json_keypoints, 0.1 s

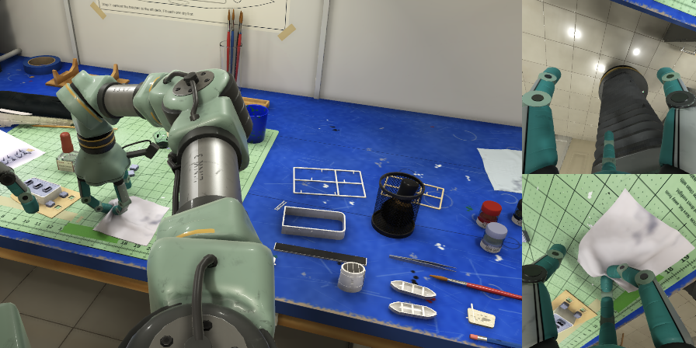R 648 -292 18, 8 -6 -100, -79 61 -10, 44, tips 0 -75 147, 8 1 143, -7 0 143. L 447 -75 208, 0 0 -100, 0 -100 0, 142, tips 0 82 147, 71 -41 147, -71 -41 147. Camera -118 -158 584, 72 -43 -55, -50 -87 4
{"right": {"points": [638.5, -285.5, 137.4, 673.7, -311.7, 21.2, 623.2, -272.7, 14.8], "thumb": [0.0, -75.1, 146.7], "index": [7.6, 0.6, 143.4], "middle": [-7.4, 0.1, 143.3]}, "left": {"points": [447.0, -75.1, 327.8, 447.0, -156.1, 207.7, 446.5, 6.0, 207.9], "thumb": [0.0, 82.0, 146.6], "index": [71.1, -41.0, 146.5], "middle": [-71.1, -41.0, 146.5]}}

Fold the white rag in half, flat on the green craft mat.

{"right": {"points": [639.3, -285.2, 140.1, 668.8, -307.0, 23.2, 629.8, -276.8, 18.2], "index": [-2.3, -1.1, 138.2], "middle": [2.2, -1.4, 138.2]}, "left": {"points": [446.8, -75.0, 327.8, 446.9, -156.1, 207.8, 446.5, 6.0, 207.8]}}
